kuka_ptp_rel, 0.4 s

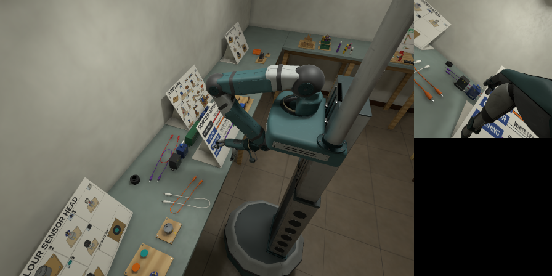R joints -2 98 132 -115 3, 343 26 158, 47 4 -88, 88 -1 48, 91, tips 15 -12 123, 19 105 124, 4 83 122. Torso joints 943. Base. Camera 119 798 1043, 27 -67 -70, -93 -37 0

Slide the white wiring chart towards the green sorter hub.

GRIP(71.6)
SET_index({index_x -1.5, index_y 0.0, index_z 0.0})
SET_middle({middle_x 2.5, middle_y -18.4, middle_z -32.6})
